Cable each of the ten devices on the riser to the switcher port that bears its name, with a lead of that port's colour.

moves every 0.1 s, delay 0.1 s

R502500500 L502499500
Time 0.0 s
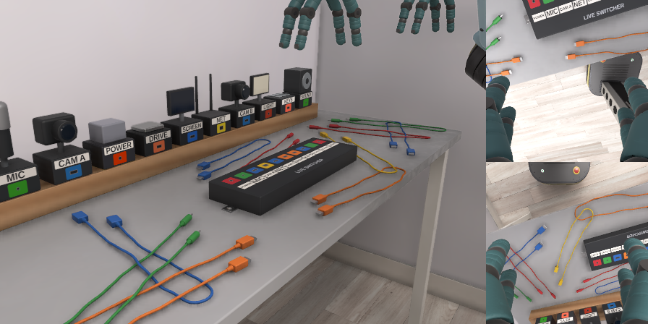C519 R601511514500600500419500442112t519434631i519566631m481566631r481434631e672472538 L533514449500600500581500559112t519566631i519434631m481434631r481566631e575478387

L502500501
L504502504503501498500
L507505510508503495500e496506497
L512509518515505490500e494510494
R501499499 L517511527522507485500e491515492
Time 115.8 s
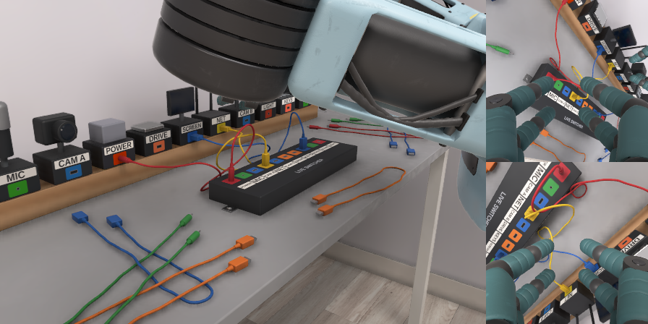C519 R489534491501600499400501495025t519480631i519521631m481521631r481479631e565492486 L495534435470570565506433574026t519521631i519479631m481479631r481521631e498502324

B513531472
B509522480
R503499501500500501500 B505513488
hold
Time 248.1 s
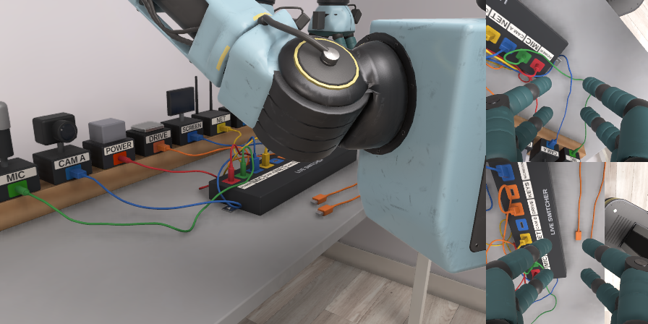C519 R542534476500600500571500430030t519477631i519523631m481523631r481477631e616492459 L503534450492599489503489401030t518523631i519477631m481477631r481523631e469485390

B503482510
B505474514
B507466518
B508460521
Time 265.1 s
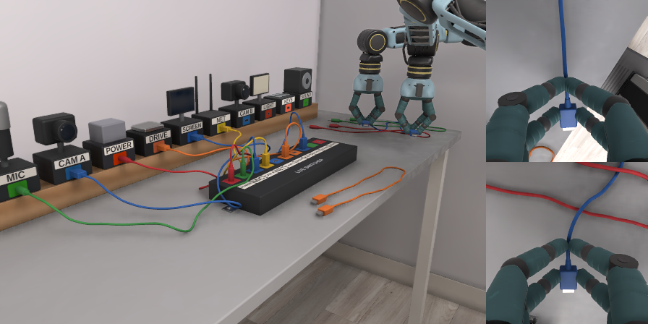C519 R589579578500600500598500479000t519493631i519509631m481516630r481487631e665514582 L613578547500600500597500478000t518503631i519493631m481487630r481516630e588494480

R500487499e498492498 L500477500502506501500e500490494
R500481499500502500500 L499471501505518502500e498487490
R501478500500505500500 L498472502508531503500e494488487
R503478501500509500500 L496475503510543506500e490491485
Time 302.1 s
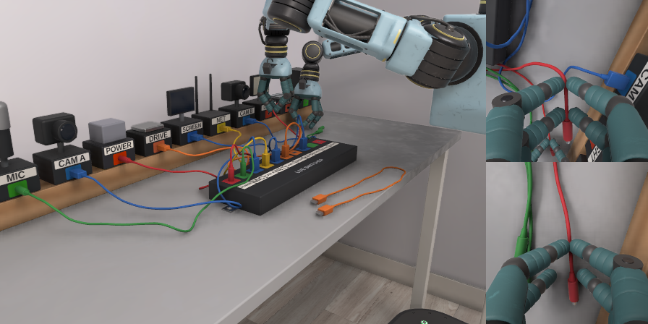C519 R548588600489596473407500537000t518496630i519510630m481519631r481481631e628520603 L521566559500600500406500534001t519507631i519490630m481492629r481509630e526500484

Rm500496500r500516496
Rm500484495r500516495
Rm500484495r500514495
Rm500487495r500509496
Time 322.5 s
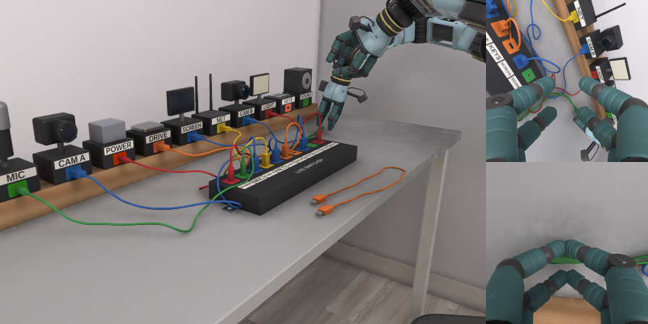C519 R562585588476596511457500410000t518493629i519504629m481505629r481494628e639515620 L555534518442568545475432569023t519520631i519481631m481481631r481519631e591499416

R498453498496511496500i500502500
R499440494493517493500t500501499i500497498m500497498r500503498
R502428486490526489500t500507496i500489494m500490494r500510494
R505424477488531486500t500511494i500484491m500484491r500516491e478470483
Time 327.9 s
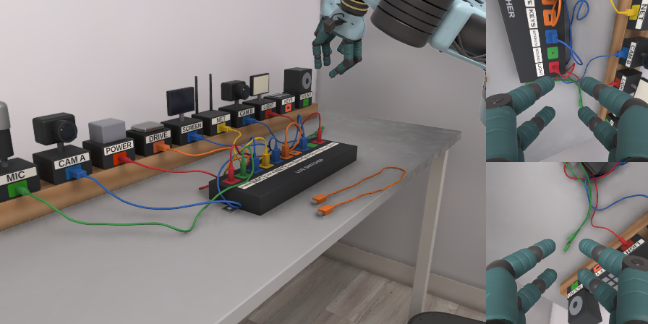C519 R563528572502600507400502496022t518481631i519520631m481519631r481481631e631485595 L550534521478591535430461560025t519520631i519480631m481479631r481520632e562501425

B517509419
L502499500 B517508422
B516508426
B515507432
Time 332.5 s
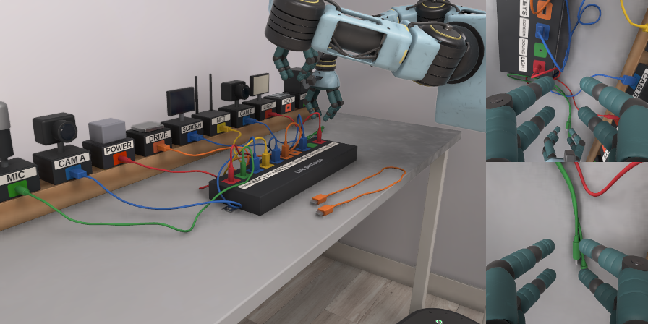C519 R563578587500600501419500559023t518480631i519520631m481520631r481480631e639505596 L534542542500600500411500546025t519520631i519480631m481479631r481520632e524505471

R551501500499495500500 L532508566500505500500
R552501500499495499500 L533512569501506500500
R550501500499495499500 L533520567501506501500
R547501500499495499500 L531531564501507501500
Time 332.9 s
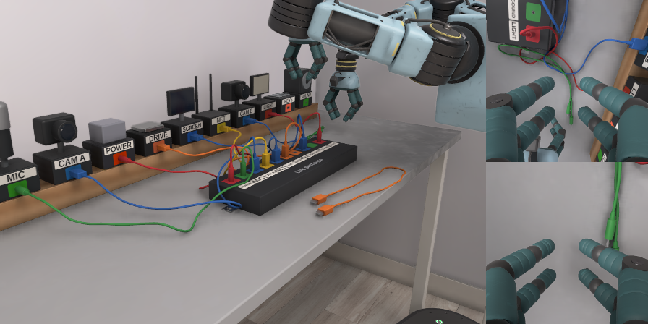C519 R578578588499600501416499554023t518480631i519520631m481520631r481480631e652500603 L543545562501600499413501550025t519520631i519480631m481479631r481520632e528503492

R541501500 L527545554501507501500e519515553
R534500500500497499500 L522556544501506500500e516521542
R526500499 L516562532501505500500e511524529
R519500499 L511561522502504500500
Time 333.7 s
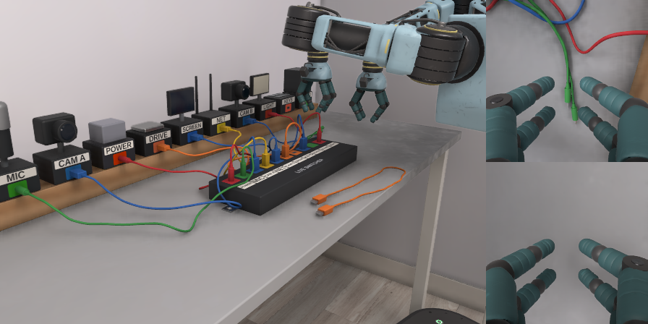C519 R594579588500600500414500550023t518480631i519520631m481520631r481480631e664498607 L553573584500600499419500558025t519520631i519480631m481479631r481520632e535513510

R501499499
hold
hold
hold
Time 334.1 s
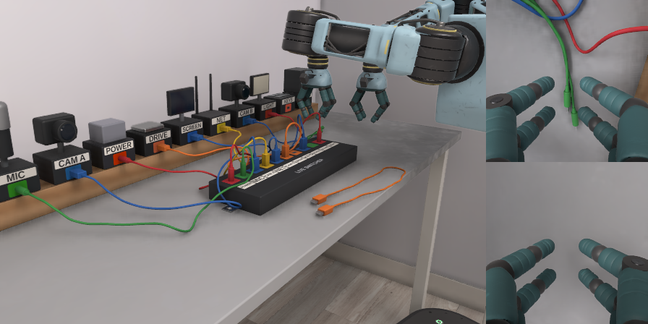C519 R594579588500600500414500551023t518480631i519520631m481520631r481480631e664498607 L553577585500600500419500558025t519520631i519480631m481479631r481520632e535515510

hold
L500499499
R500500499 L499499499
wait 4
L501511498
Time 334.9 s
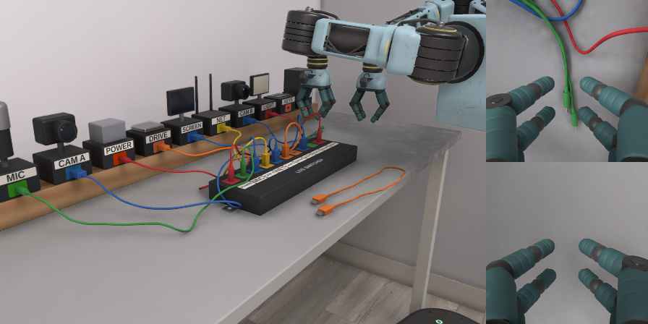C519 R594579588500600500414500551023t518480631i519520631m481520631r481480631e664498607 L553577585500600500419500558025t519520631i519480631m481479631r481520632e534515510

L501522497500499500500
L500531497
L500532498
L500528498500499500500e501510502
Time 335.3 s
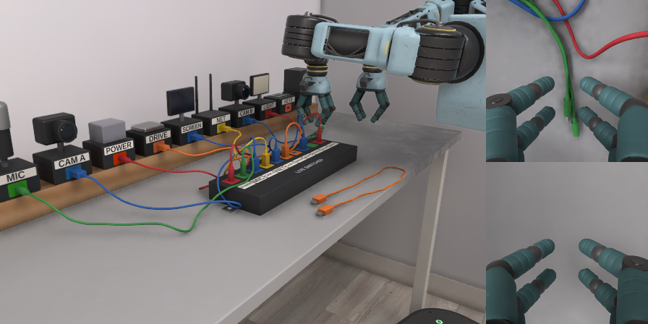C519 R594579588500600500414500551023t518480631i519520631m481520631r481480631e664498607 L553584584500600500418500558025t519520631i519480631m481479631r481520632e534519510

L501521499
L501513499
L501506499
hold
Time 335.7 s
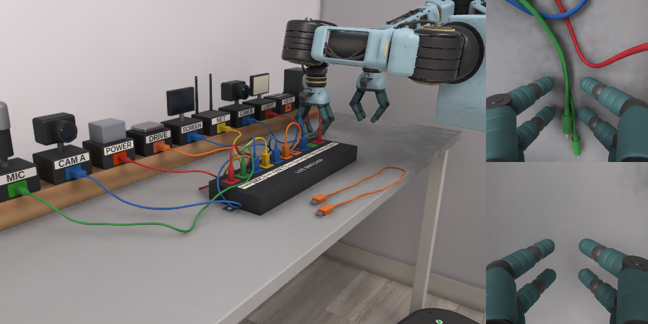C519 R594579588500600500414500551023t518480631i519520631m481520631r481480631e664498607 L553590584500600500418500557025t519520631i519480631m481479631r481520632e534520511

hold
hold
L500499498
L499499498
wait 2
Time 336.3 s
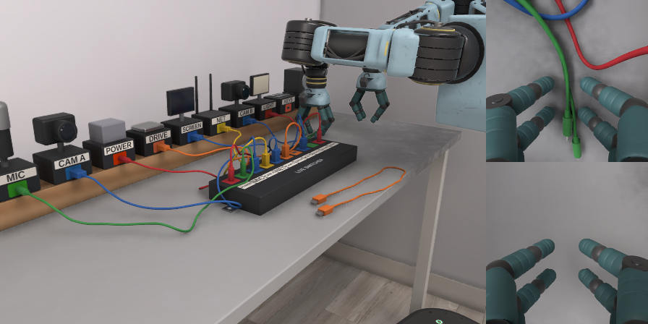C519 R594579588500600500414500551023t518480631i519520631m481520631r481480631e664498607 L553590584500600500418500557025t519520631i519480631m481479631r481520632e534520511

hold
Lt500491500i500508500r500499500
Lt500481497i500517496
Li500517495
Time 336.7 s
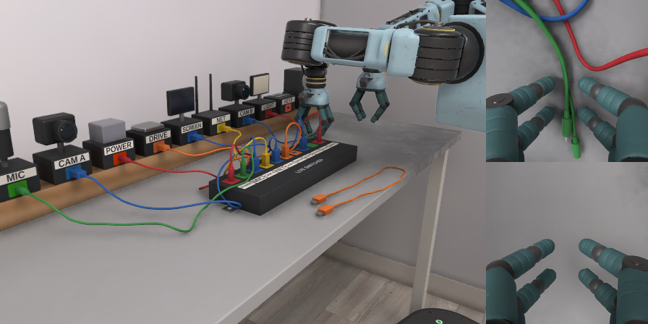C519 R594579588500600500414500551023t518480631i519520631m481520631r481480631e664498607 L552590584500600500418500557016t519516631i519483631m481479631r481520632e534520511

Li500514495
Lt500495498
hold
hold
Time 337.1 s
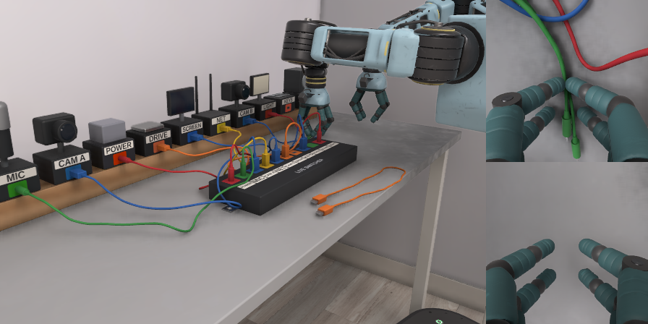C519 R594579588500600500414500551023t518480631i519520631m481520631r481480631e664498607 L552590584500600500418500557000t519506630i519491630m481479631r481519631e534520511

hold
hold
L501498500495500504500
L501496500491500507500
L502496501487500510500
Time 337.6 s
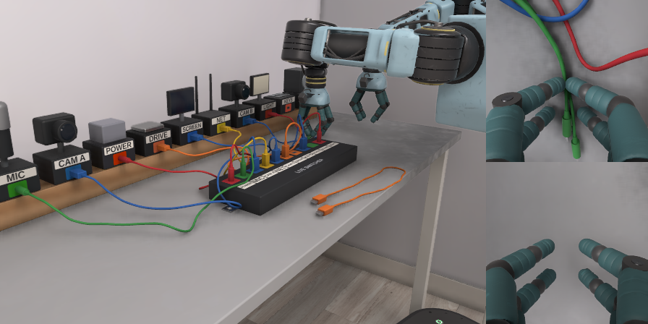C519 R594579588500600500414500551023t518480631i519520631m481520631r481480631e664498607 L552590584499600498418500557000t519506630i519491630m481479631r481519631e536520513

L502496502486500510500
L502497501489500508500
L502498500
hold
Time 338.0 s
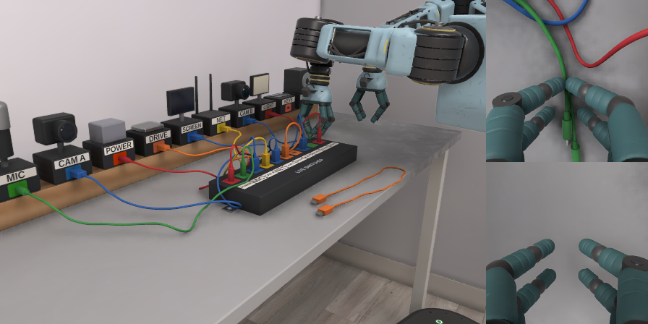C519 R594579588500600500414500551023t518480631i519520631m481520631r481480631e664498607 L552589584489598484418500557000t519506630i519491630m481479631r481519631e542520520

hold
hold
hold
hold
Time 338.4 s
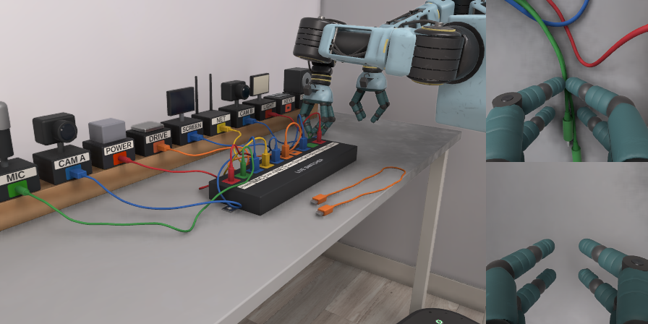C519 R594579588500600500414500551023t518480631i519520631m481520631r481480631e664498607 L553589584488598483418500557000t519506630i519491630m481479631r481519631e542519520

L501499500495500503500
L501499501491500506500
L502499501491500506500
hold
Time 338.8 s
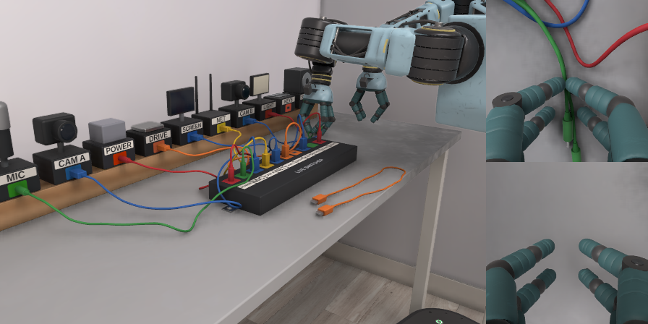C519 R594579588500600500414500551023t518480631i519520631m481520631r481480631e664498607 L553589584485596478418500557000t519506630i519491630m481479631r481519631e546520524

hold
hold
hold
hold
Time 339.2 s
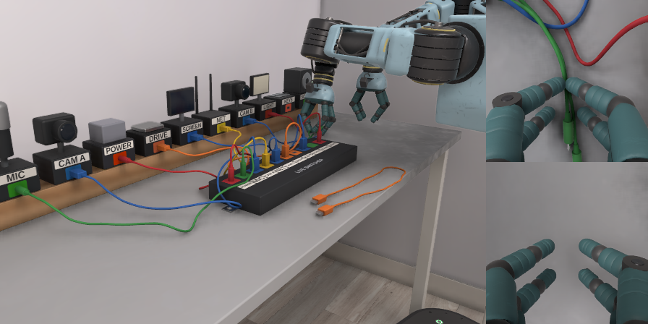C519 R594579588500600500414500551023t518480631i519520631m481520631r481480631e664498607 L553589584483595474418500557000t519506630i519491630m481479631r481519631e547520525

Lm500506500r500495500
Lm500517496r500483495
Lr500483495
Lm500515495r500486495
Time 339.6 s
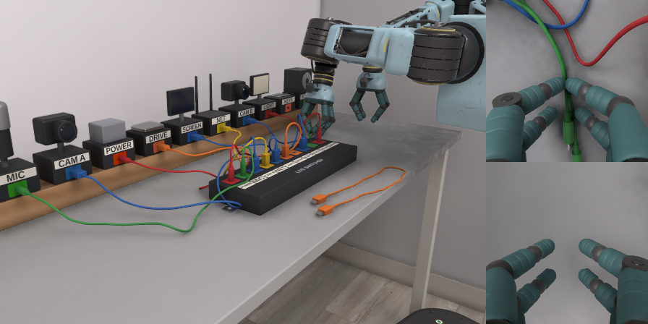C519 R594579588500600500414500551023t518480631i519520631m481520631r481480631e664498607 L553589584482595474418500557000t519506630i519491630m481488630r481510630e547520525

Lm500515494r500487494
Lm500517492r500483491
hold
Lr500482491
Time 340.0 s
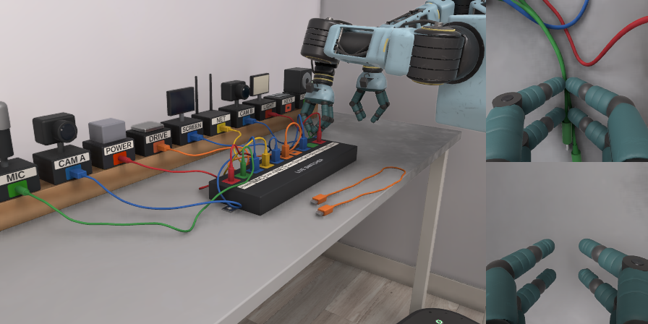C519 R594579588500600500414500551023t518480631i519520631m481520631r481480631e664498607 L553589584482595474418500557000t519506630i519491630m481491630r481508629e547520525

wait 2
L501487496
L501476493
L501467489
L501467487e491480489
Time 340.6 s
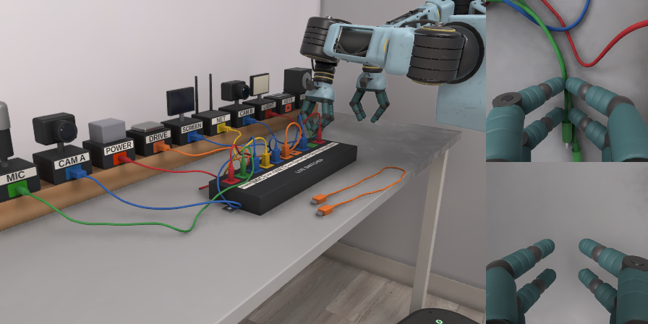C519 R594579588500600500414500551023t518480631i519520631m481520631r481480631e664498607 L553585583482595474418500557000t519506630i519491630m481491630r481508629e546517523

L501476488
L500486493
L500494496
hold
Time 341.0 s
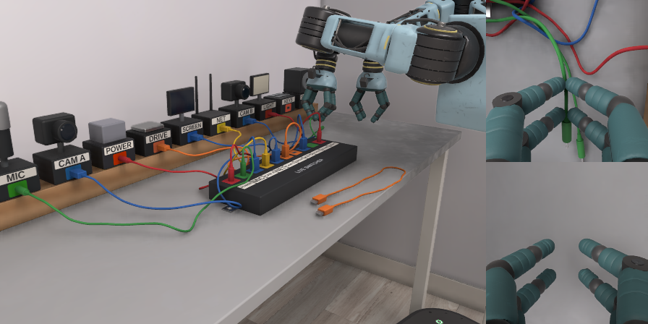C519 R594579588500600500414500551023t518480631i519520631m481520631r481480631e664498607 L553578580482595475418500557000t519506630i519491630m481491630r481508629e544514521

hold
hold
Rt500499500i500501500 L498486489503503501500
R498499500 L495472478506507502500
R485498502 L490457462514516504500
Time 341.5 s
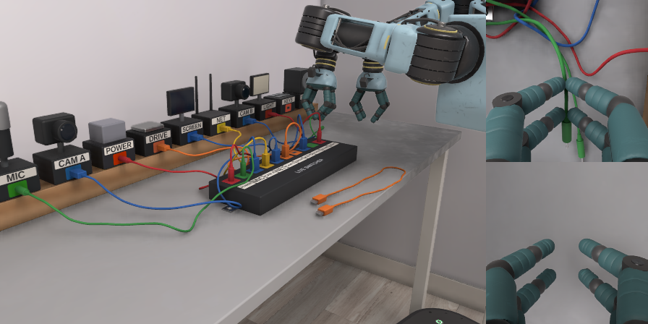C519 R594579588500600500414500551024t518480631i519520631m481520631r481480631e664498607 L553577580482595475418500558000t519506630i519491630m481491630r481508629e543513520

R469497504 L487451449521525507500
R450497508e458510486 L484450438526532510500
R436496511e448515480 L484455433527534512500
R429495512e442518473 L486464439521527511500
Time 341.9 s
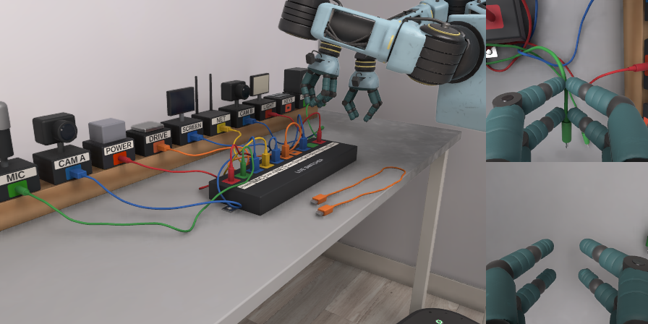C519 R587578590501600500414501551025t518479631i519521631m481520631r481480631e657500605 L549563567473596498433483572000t519506630i519491630m481491630r481508629e531504499

R428495513 L490473450514518509500
R438496511 L495484468507510505500
R452497509 L498491483
R471498506
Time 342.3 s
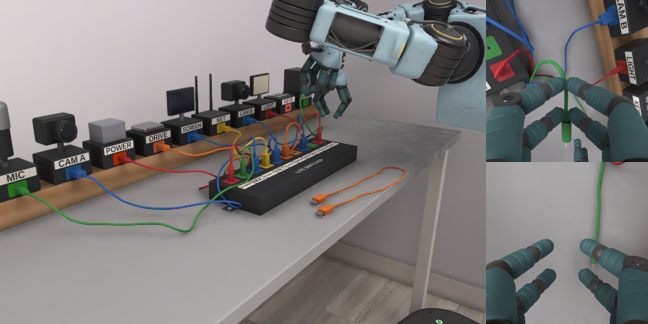C519 R563577594502600499414502551025t518479631i519521631m481520631r481480631e636508594 L544553550466590526456461581000t519506630i519491630m481491630r481508629e524504470

R485498503
hold
hold
hold
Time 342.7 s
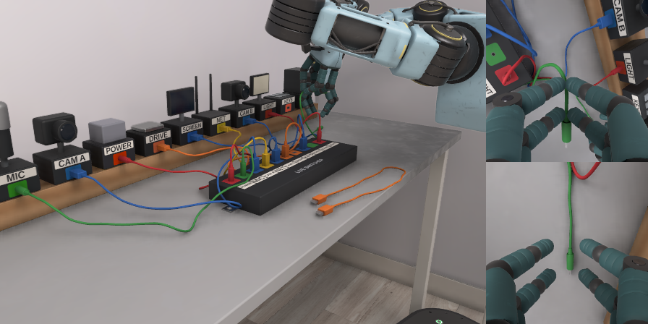C519 R557577595501600500414501551025t518479631i519521631m481520631r481480631e633510591 L544553549466590526457461581000t519506630i519491630m481491630r481508629e524504469

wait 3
R502499500
R503499500 L502499501
hold
hold
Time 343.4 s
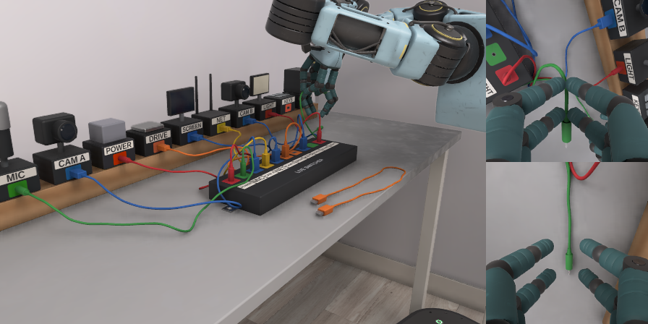C519 R557577595500600500414500551025t518479631i519521631m481520631r481480631e633510591 L544552550466591526456461581000t519506630i519491630m481491630r481508629e524504470

hold
hold
R499512499503500499500
R497523498506500497500
R497532498507500497500
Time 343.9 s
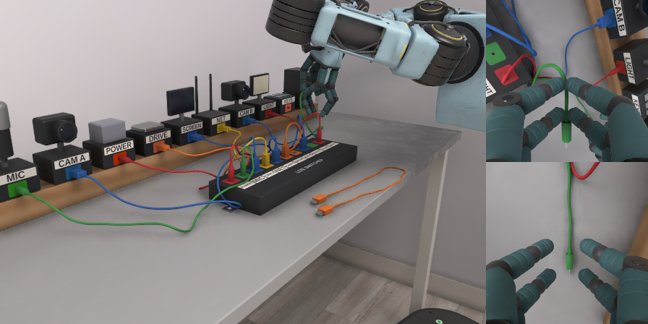C519 R557577595501600501414500551025t518479631i519521631m481520631r481480631e633510591 L544552550466591526456461581000t519506630i519491630m481491630r481508629e524504470

R498533498505500497500
R500528499
R501521500
R502513500
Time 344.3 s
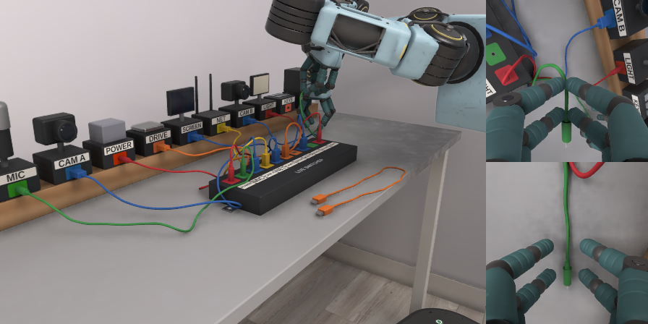C519 R556587595504600506414500551025t518479631i519521631m481520631r481480631e629516588 L544552550466591526456461581000t519506630i519491630m481491630r481508629e524504470

hold
hold
hold
hold
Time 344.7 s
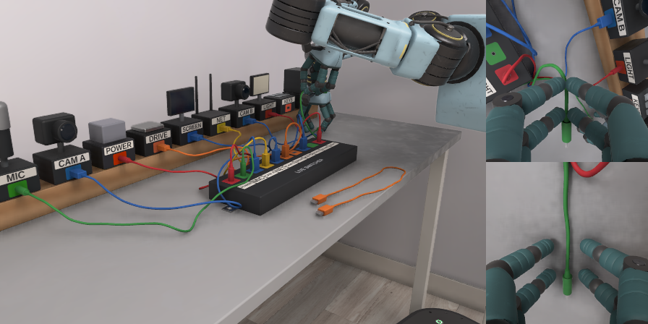C519 R556590595504600506414500551025t518480631i519521631m481520631r481480631e628517588 L544552550466590526457461581000t519506630i519491630m481491630r481508629e524504470

Rt500517498i500487498m500499500
Rt500518498i500486498
hold
Rt500508498
R501500500t500505499i500496499
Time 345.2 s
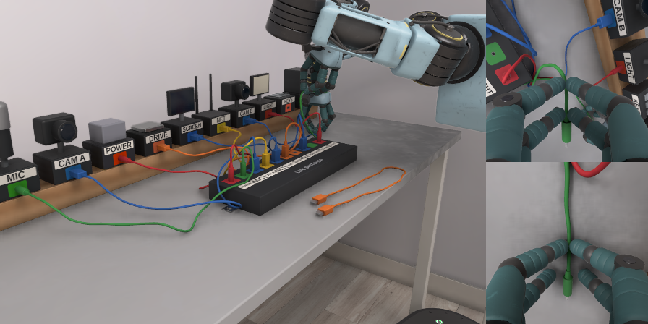C519 R556590595504600506414500551000t518495629i519510629m481520631r481480631e628518588 L544552550466591526456461581000t519506630i519491630m481491630r481508629e524504470

Rt500507498i500497499
Rt500508498
Rt500511496i500495498
Rt500511496
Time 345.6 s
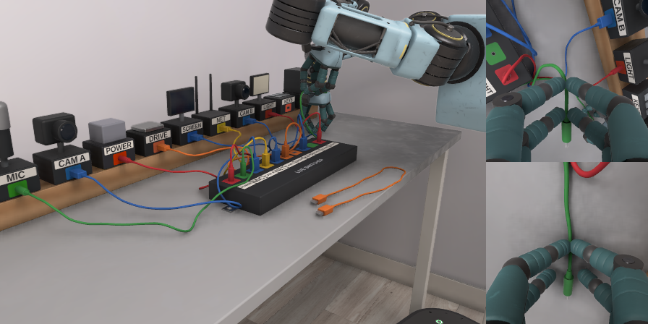C519 R556590595504600506414500551000t518498630i519511630m481519631r481480631e628518588 L544552550466590526456461581000t519506630i519491630m481491630r481508629e524504470

Ri500494498
hold
hold
R502499502491500505500e508499510
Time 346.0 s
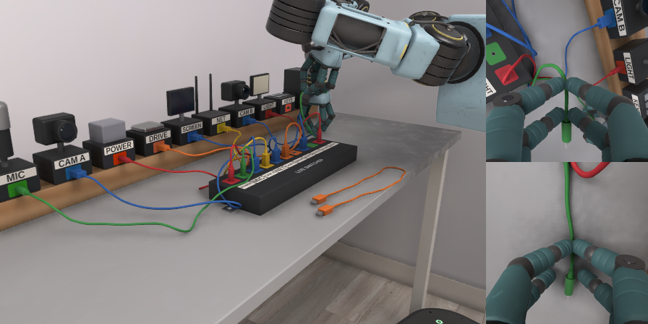C519 R556590595504600506414500551000t518500630i519512630m481519631r481480631e628517588 L544552550466590526456461581000t519506630i519491630m481491630r481508629e524504470

R503497503482500510500
R504495504475500515500
R505493504473501516500
R504494503480501513500r500501500
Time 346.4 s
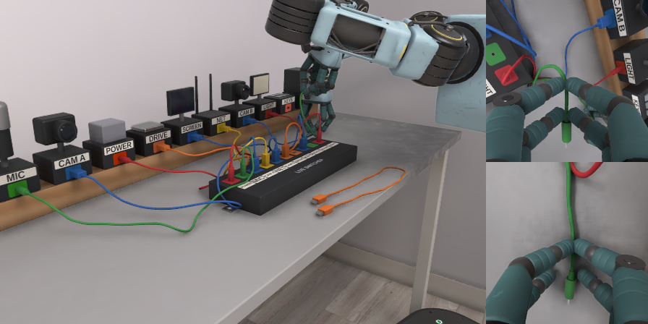C519 R556590595496600493414501550000t518501630i519513631m481519631r481480631e633518593 L544553550466591526456461581000t519506630i519491630m481491630r481508629e524504470

R503496502488500508500
hold
R501499500498500501500
hold
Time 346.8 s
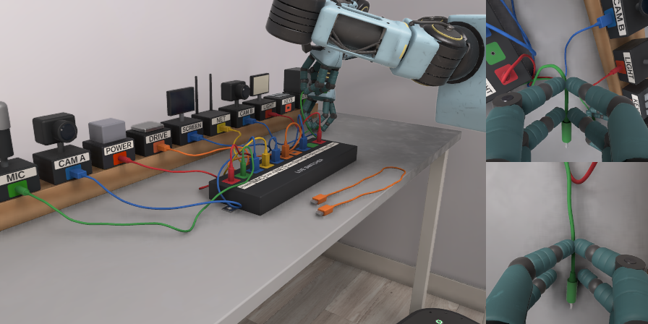C519 R556588596485596476414500551000t518501630i519513631m481519631r481481631e639520599 L544552550466590526456461581000t519506630i519491630m481491630r481508629e524504470

hold
Rm500491500r500508500
Rm500484496r500516495
Rm500484495r500517495
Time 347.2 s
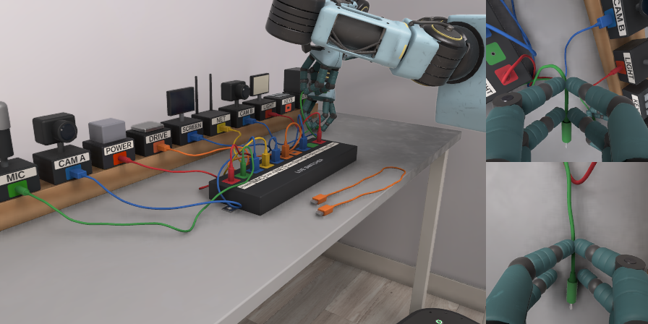C519 R556588596485596475414500551000t518501630i519513631m481518631r481482631e639521599 L544552550466591526456461581000t519506630i519491630m481491630r481508629e524504470

Rm500487495r500513495
Rm500483492r500516492
Rm500482491r500518491
hold
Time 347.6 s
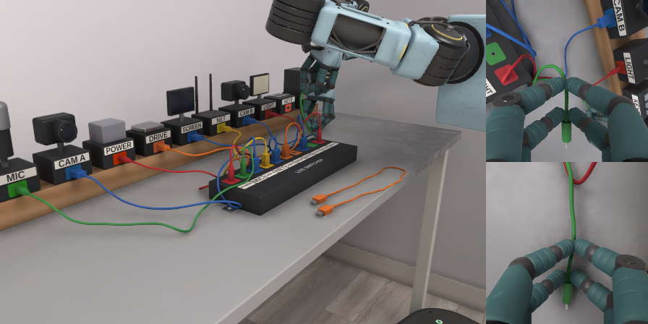C519 R556588596485596475414500551000t518501630i519513631m481510629r481492629e639521599 L544552550466591526456461581000t519506630i519491630m481491630r481508629e524504470

Rr500517491
hold
hold
R502488500
R502477500
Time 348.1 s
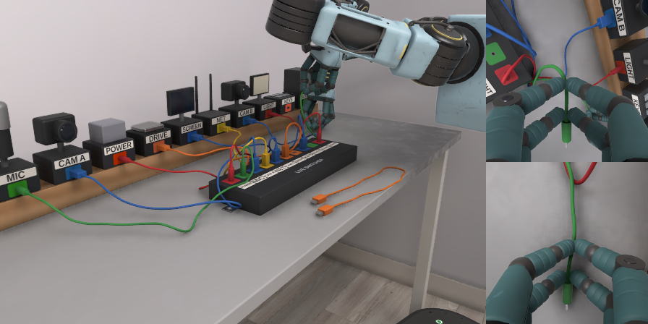C519 R556588596485596475414500551000t518501630i519513631m481510629r481492629e639521599 L544552550466591526456461581000t519506630i519491630m481491630r481508629e524504470

R501467500
R501466499
R501475499
hold
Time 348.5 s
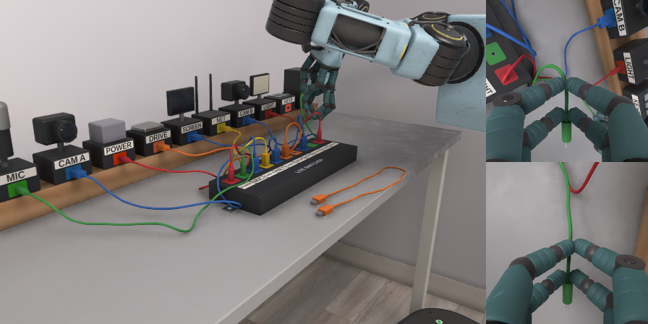C519 R556579595485596475414500551000t518502629i519513631m481510629r481492629e640517599 L544552550466590526456461581000t519506630i519491630m481491630r481508629e524504470

R502494500
hold
hold
hold
